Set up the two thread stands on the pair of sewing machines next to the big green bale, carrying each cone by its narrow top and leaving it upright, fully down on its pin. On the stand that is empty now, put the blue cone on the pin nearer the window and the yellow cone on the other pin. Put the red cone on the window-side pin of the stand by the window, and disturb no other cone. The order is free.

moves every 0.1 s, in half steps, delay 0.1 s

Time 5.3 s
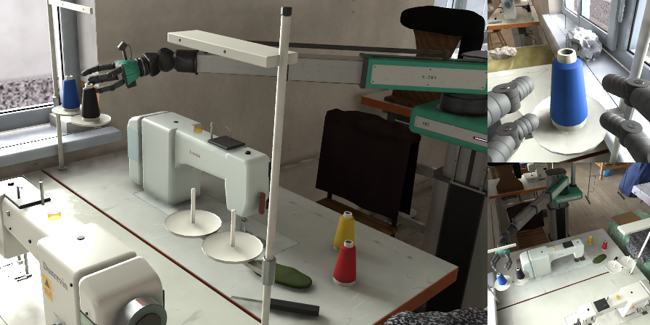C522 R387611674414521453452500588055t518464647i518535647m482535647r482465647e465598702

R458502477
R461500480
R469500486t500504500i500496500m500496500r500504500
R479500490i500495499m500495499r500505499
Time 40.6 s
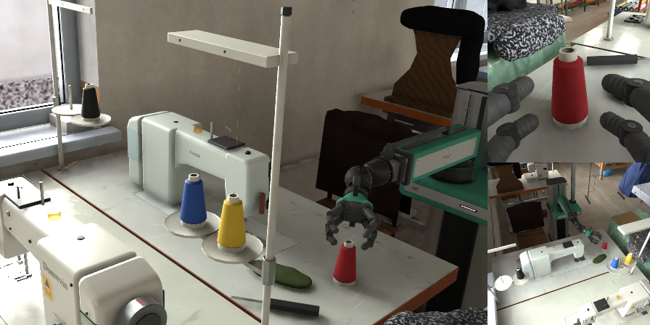C522 R569667550476521405403500524055t518464647i518535647m482536647r482465646e602654624

R499500499
R496502487
R493502476
R489502460
R488500453
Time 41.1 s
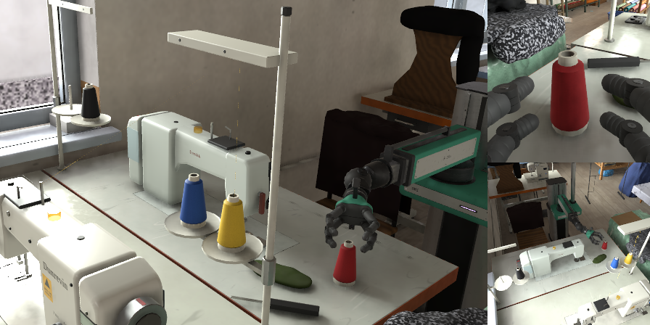C522 R568667546476521405403500524055t518464647i518535647m482536647r482465646e601655622

R489500455
R492500466t500504500i500497500m500496500r500503500
R493500476501500501500i500495499m500495499r500505499
R496500484t500503500i500497500m500497500r500503500
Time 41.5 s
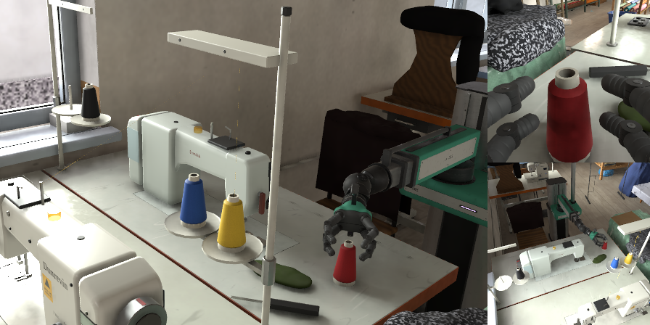C522 R566667537476521405403500524052t518466647i518534647m482534647r482466646e598655613

R499500493t500504499i500494499m500495499r500505499
Rt500501500i500500501m500500501r500500501
Rt500504500i500496500m500496500r500503500
Rt500504500i500495500m500496500r500504500
Rt500505500m500495500r500505500
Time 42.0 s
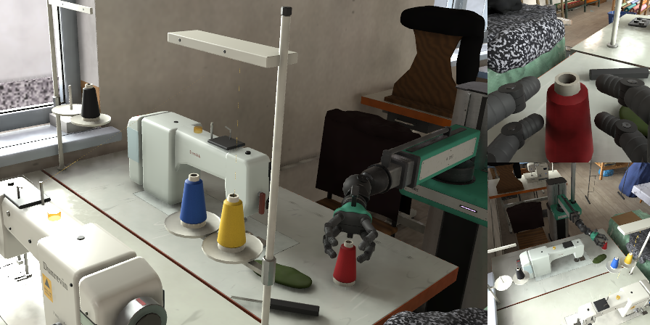C522 R565668535476521405403500524044t518470646i518530647m482530647r482469646e598655611

Rt500505500i500495500m500495500r500504500
Rt500504500i500495500m500495500r500504500
Rt500504500i500495500m500495500r500504500
Rt500504500i500495500m500495500r500499500
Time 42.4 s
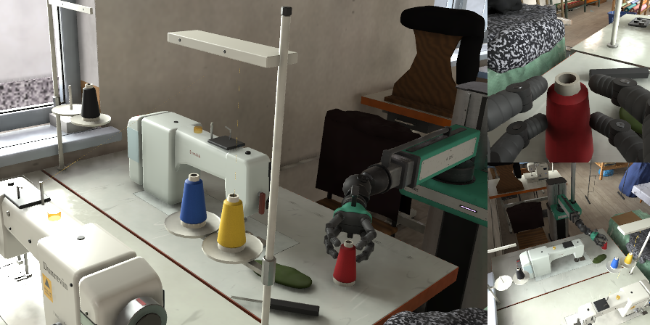C522 R565667535476521405403500524032t518476646i518524647m482524647r482474646e598655611

Rt500499500i500498500m500500499r500499500
Rt500504499i500494498m500493498r500507499
Rt500509497i500488496m500487496r500514497
Rt500513496i500484494m500483495r500518495
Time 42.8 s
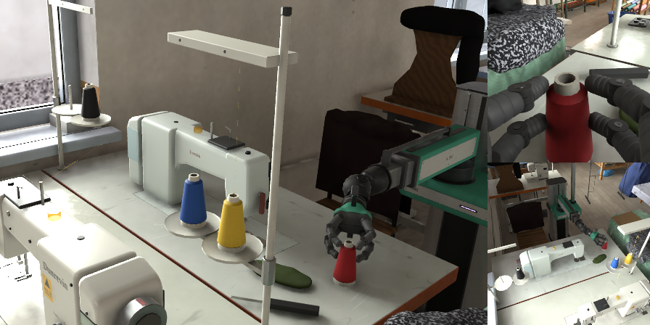C522 R565668535476521405403500524028t518477647i518521647m482523646r482475647e598655611

Ri500484494
Rt500511496
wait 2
R500496497
R500492497
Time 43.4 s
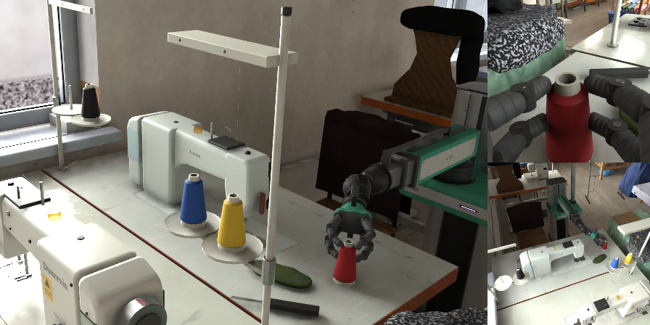C522 R565668535476521405403500524026t518479646i518520646m482522646r482476646e598655611

R500484500e500484500
R500476503e499478501
R500468500e499468501
R500462500e500462500
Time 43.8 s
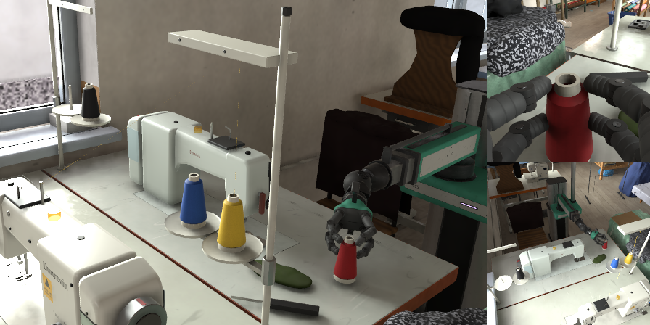C522 R565663535476521405403500524025t518479646i518520646m482522646r482476646e598649611

R500456500e500460500
R500448500e499458501
R500442500e500458503
R500446500501500499500e500458503
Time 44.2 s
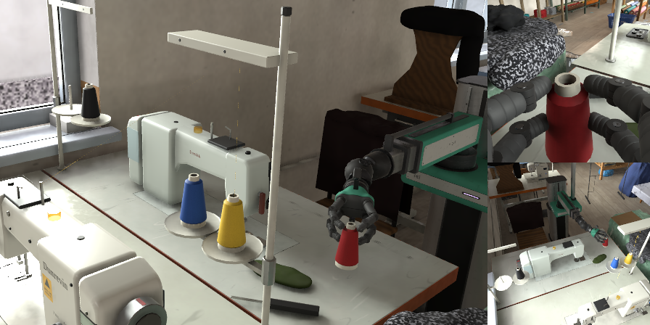C522 R565655535476521405403500524025t518479646i518520646m482522646r482476646e598642611

R500452500e500458500
R500452500e500458500
R500452500e500458500
R500450500e500458500
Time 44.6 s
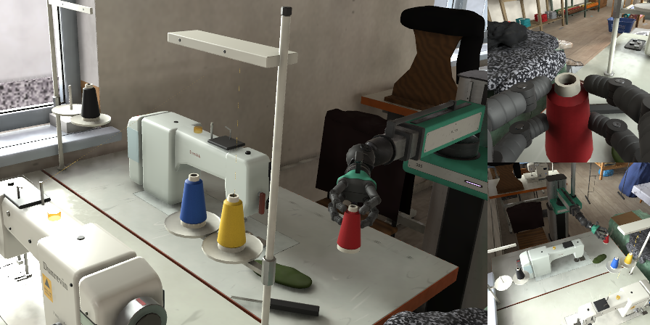C522 R565644535476520405403500524025t518479646i518520646m482522646r482476646e598632611

R500450500e500458500
R500450500e500458500
R500450500e500458500
R500454500e500458500
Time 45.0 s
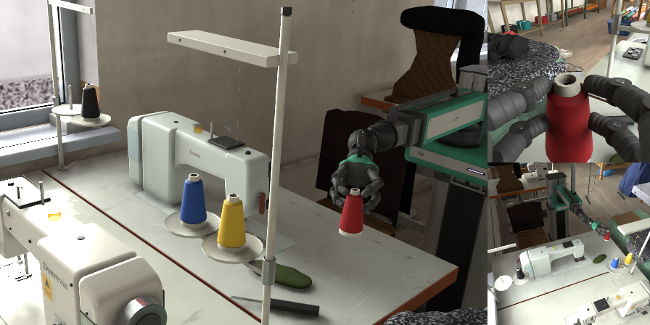C522 R565634535476519405403500524025t518479646i518520646m482522646r482476646e598622611

R500454500e500458500
R500452500e500458500
R500450500e501458501
R500450500e501458501
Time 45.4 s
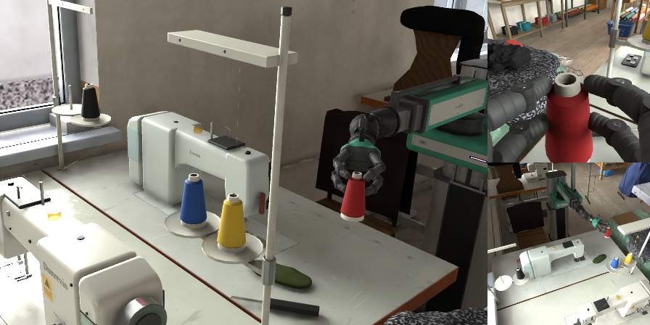C522 R565624535476520405403500524025t518479646i518520646m482522646r482476646e598612611

R500452500e501458501
R501452501e500458500
R501450501e501458501
R500452500e500458500
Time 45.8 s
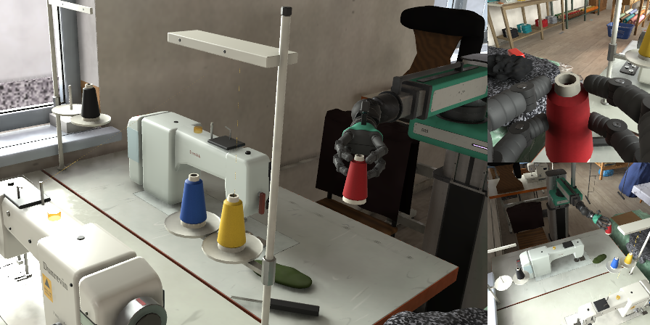C522 R565614535476520405403500524025t518479646i518520646m482522646r482476646e598602611

R500452500e500458500
R500452500e500458500
R500450500e500458500
R500452500e500458500
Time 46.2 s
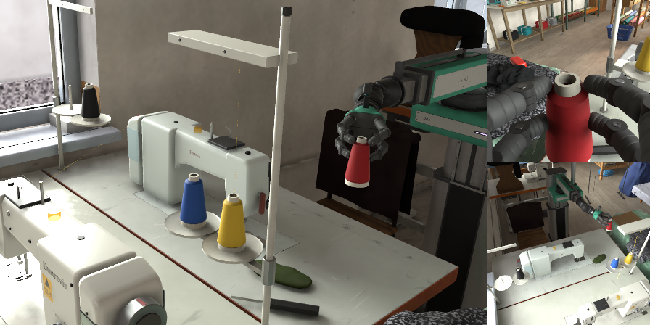C522 R565604535476520405403500524025t518479646i518520646m482522646r482476646e598592611

R500452500e500458500
R500452500e500458500
R500456500e500458500
R500462500e499458499
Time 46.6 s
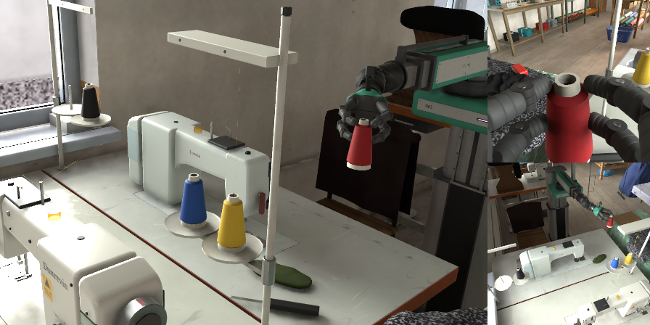C522 R565594535476520405403500524025t518479646i518520646m482522646r482476646e598582611

R500470500e499466499
R500480500e500478500
R500490500e500490500
hold
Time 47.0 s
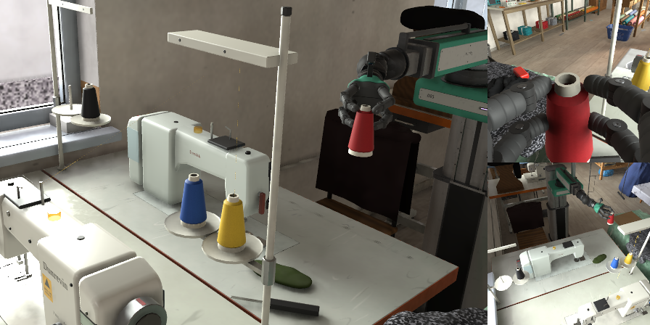C522 R565588535476521405403500524025t518479646i518520646m482522646r482476646e598574611

hold
R484500507500502500500
R466500517500504500500
R449500528500506500500
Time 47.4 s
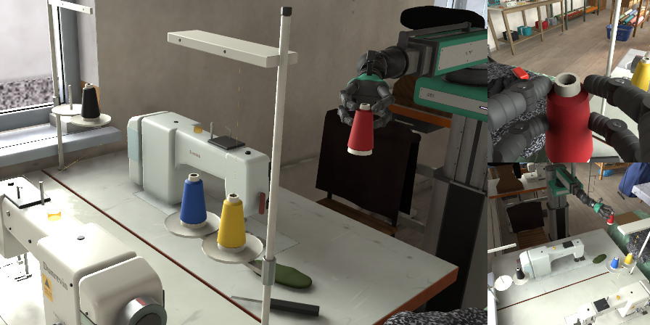C522 R563587536475521405403500525025t518479646i518520646m482522646r482476646e595574612

R435500536500510500500
R422500543500512500500
R412500547500512500500
R409500550500512500500
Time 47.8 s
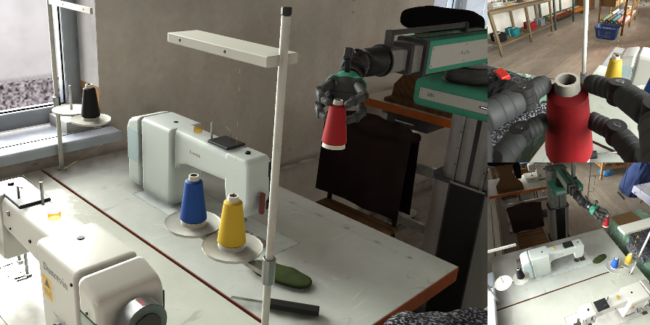C522 R550587543470521407405500531025t518479646i518520646m482522646r482476646e588574616

R410502551500512500500
R412502553500514500500
R412502556500514500500
R415502556501512501500
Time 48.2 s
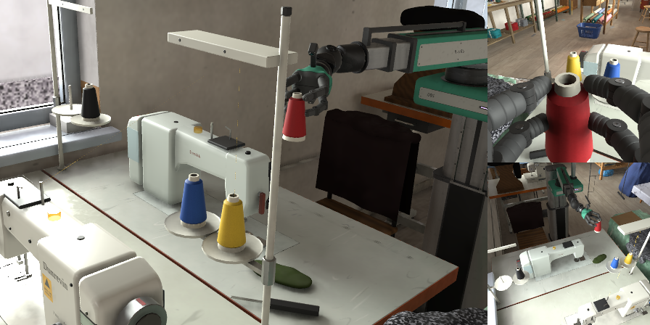C522 R529588555461522410408500540025t518479646i518520646m482522646r482476646e574574624

R415500556501512501500
R413500557500514500500
R415502558501514499500
R417502561501512499500
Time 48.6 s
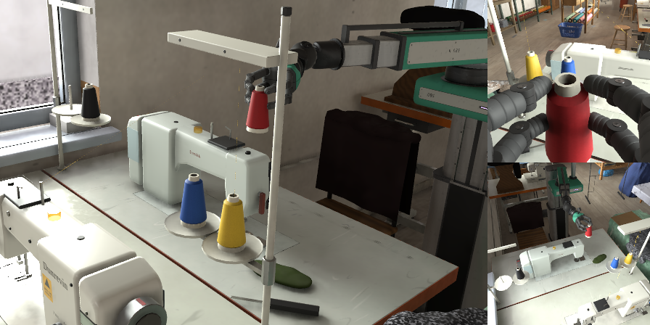C522 R510588568453522414412500548025t518479646i518520646m482522646r482476646e561574632

R419500563500512500500
R419500563500512500500i500485495r500517494
R419500563500512500500
R419500566500512500500
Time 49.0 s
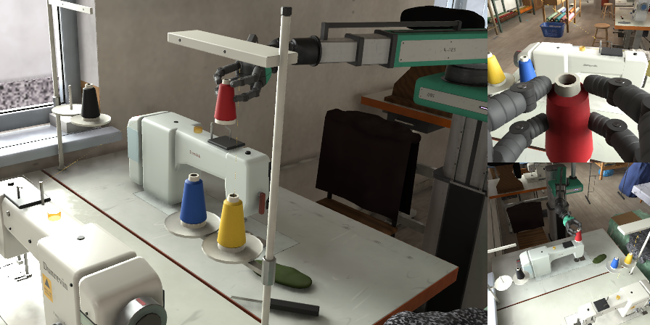C522 R491588582446523419417500556025t518479646i518520646m482522646r482476646e547574641

R420502567500512500500
R423502567501512499500
R424500568500512500500
R423500570501512501500
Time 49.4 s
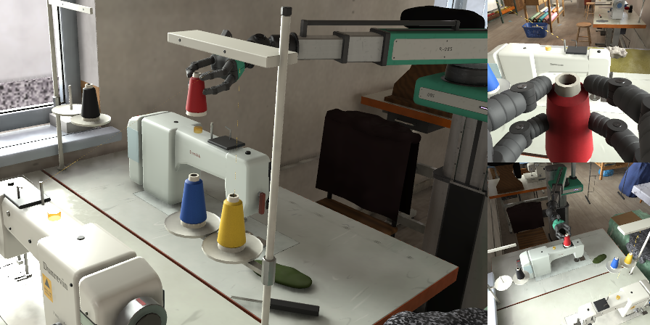C522 R470588599438523425423500563025t518479646i518520646m482522646r482477646e531574653

R424502571501512501500
R424502571500512500500
R426500573500512500500
R429500573500512500500
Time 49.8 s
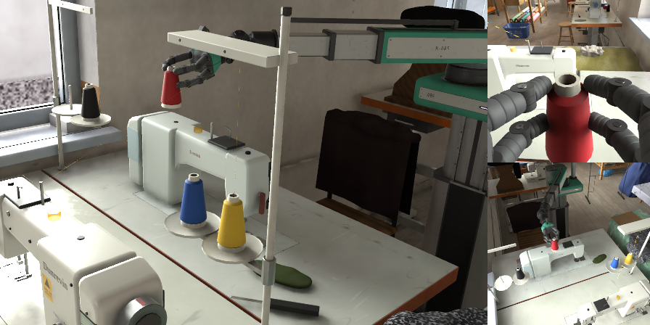C522 R455589613433523430428500569025t518479646i518520646m482522646r482477646e521574661

R429500573500512500500
R427500574500512500500
R427502574501512499500
R428502576501510499500
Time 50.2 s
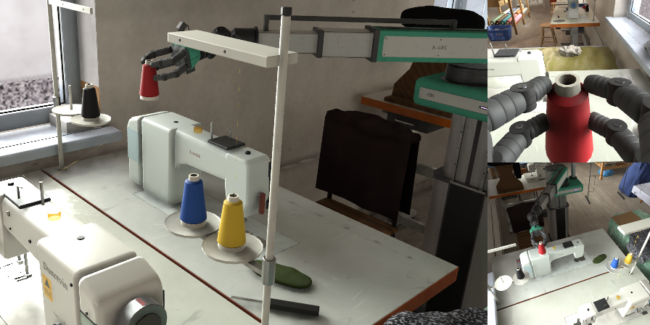C522 R437589632426524437435500576025t518479646i518520646m482522646r482477646e505574674

R429500573500510500500
R427500574500512500500
R427500574500512500500
R426500570500510500500
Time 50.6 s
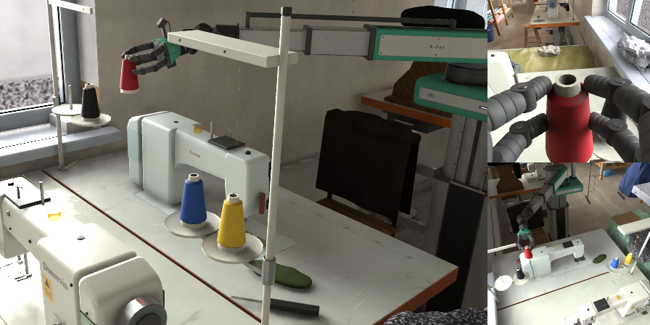C522 R420589648422524443441500581025t518479646i518520646m482522646r482477646e492574686

R423500570500510500500
R419500566500510500500
R417500561500510500500
R413500551500508500500
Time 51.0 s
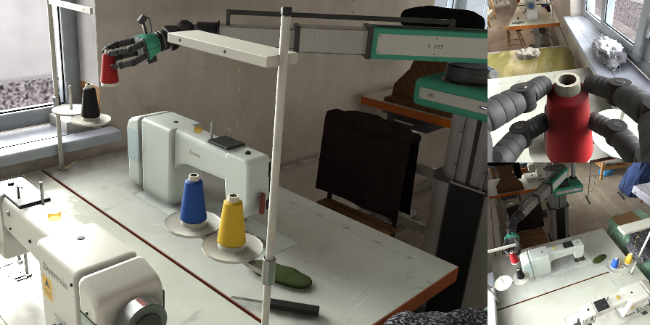C522 R405589662418524448446500584025t518479646i518520646m482522646r482477646e480574694

R411500537500508500500
R419500520
R435500505500504500500
R451500495
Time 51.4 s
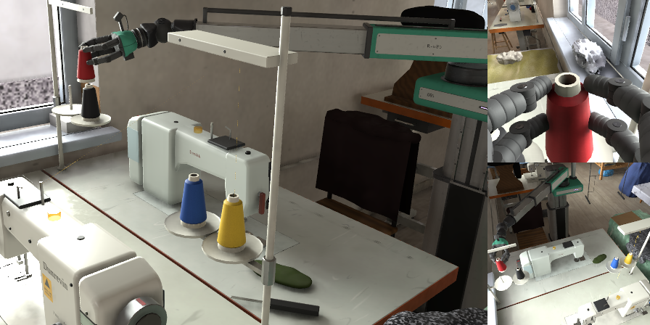C522 R386589670416524452451500587025t518479646i518520646m482522646r482477646e463574699

R463500488501502501500
R475500488
R483500491
hold
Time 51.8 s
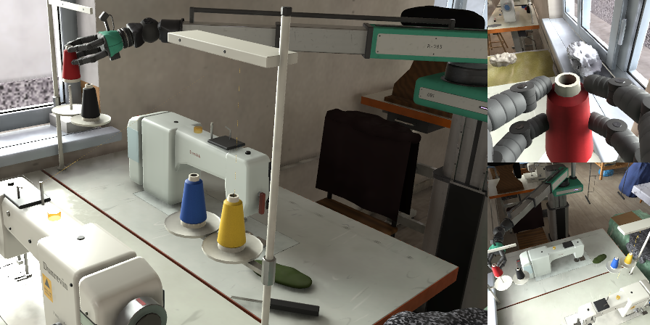C522 R377589669415525454452500588025t518479646i518520646m482522646r482477646e454574697

R499500499
hold
hold
hold
R500508500e500508500
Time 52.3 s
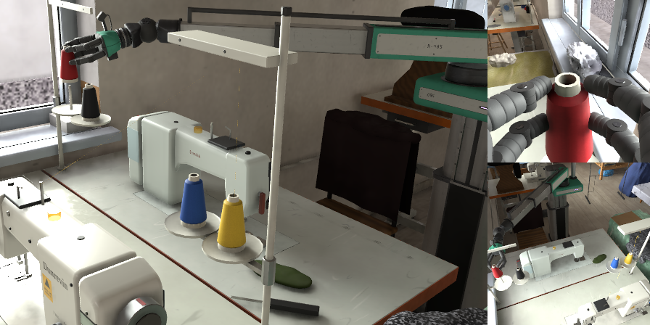C522 R376589668415525454452500588025t518479646i518520646m482522646r482477646e453574696

R500524500e500524500
R500540500e500538500
R500550500e499544499
R500556500e497544500
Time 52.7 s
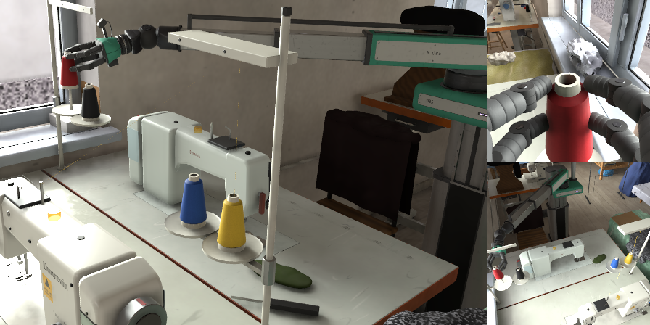C522 R376596668415525454452500588025t518479646i518520646m482522646r482477646e453579696

R500556500e497542500
R500550500499500501500e499542499
R501546499e500542500
R500542500e500542500
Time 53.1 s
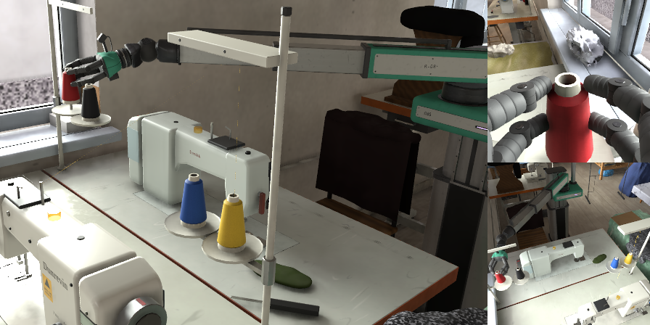C522 R375607668415526454452500588025t518479646i518520646m482522646r482477646e453589696

R500530500e501538501
R500514500e500518500
hold
hold
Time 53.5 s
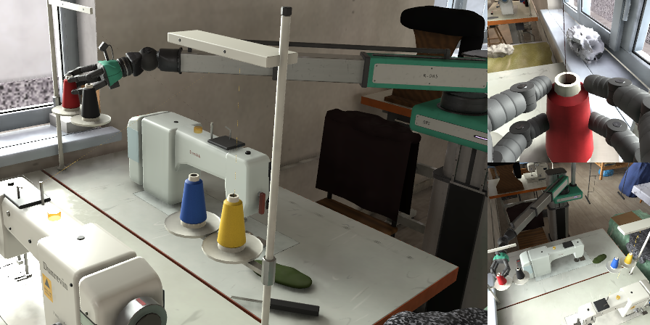C522 R376611668415524454452500588025t519479646i518520646m482522646r482477646e453597696

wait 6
Rt500506498i500491498m500490497r500510497
Rt500501500i500498500m500498500r500502500
Rt500499500i500501500m500501500r500499500
Rt500498500i500502500m500502500r500498500
Rt500497500i500503500m500503500r500497500
Rt500494500i500508500m500506500r500494500
Rt500492500i500509500m500508500r500492500
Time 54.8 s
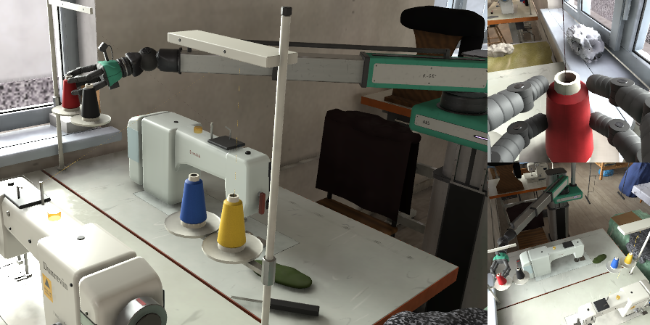C522 R376612668415525454452500588031t519476646i518523647m482525647r482474646e453597696

R500498500t500494500m500506500r500495500
Rr500498500
hold
R506500503t500493500i500507500m500506500r500494500
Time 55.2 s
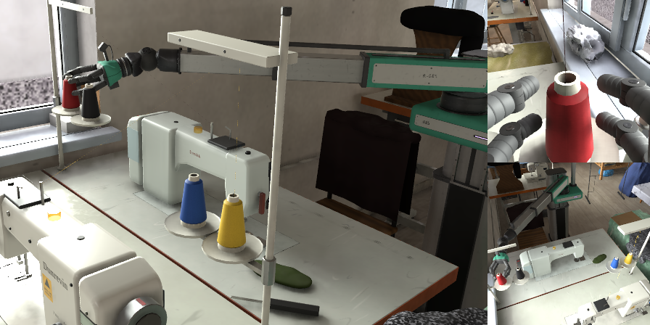C522 R376612668415524454452500588047t519469646i518532647m482532647r482468647e453597696

R518500510t500491500i500509500m500509500r500491500
R535500519t500492500
R552500527
R560500533i500502500
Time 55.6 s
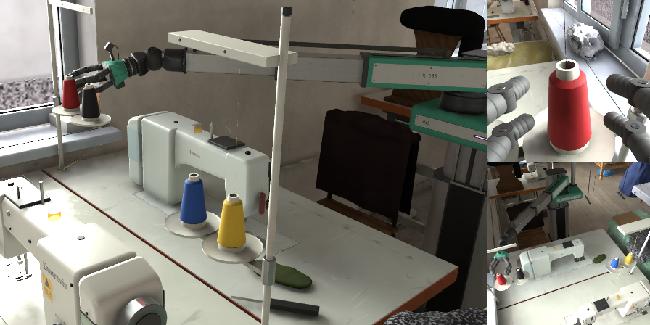C522 R381612671415525454452500588063t519460646i518539647m482540647r482460647e457597698

R563500536
R559500532
R549500527
R537500520
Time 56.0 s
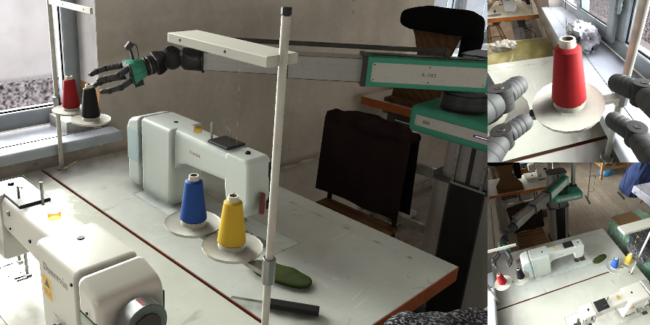C522 R395612678415525454452500588065t519459646i518540647m482540647r482459646e471597705

R525500514
R515500507
hold
R501500501
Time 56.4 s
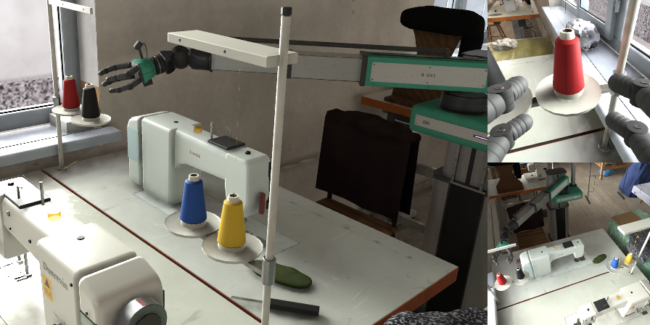C522 R400612681415525454452500588065t519459646i518540647m482541647r482459646e477597708

R500500500
hold
hold
R500500500
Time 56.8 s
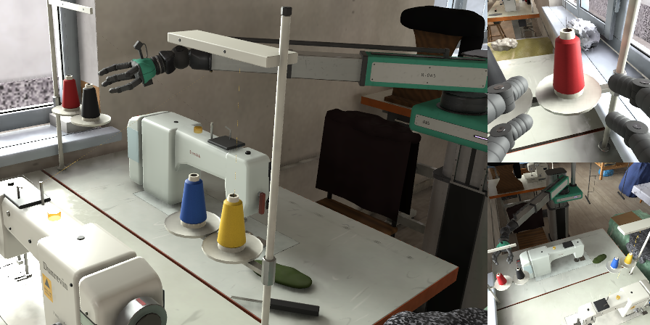C522 R400612681415525454452500588065t519459646i518540647m482541647r482459646e477597708

hold
hold
hold
hold
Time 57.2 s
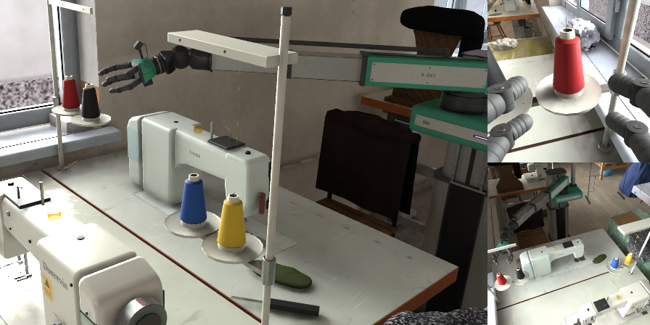C522 R400612681415525454452500588065t519459646i518540647m482541647r482459646e477597708

done
